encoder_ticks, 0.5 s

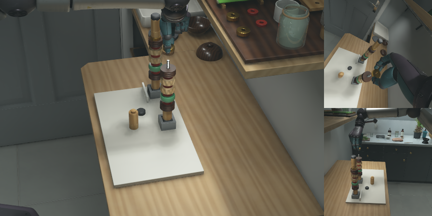R joints 18 59 52 52 -6 77 -82, 646 147 297, 0 0 -100, -12 99 0, 24, tips 16 26 124, 24 64 125, 6 66 125, -10 43 56, -22 41 51. Torso joints 766. Base. Camera 815 -1091 1061, -12 78 -62, 99 15 1
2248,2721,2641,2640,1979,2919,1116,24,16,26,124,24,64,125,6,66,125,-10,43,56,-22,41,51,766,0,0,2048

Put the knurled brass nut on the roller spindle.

2254,2740,2634,2667,1974,2882,1101,9,17,44,118,23,56,123,6,57,122,-10,43,55,-21,41,51,766,0,0,2048
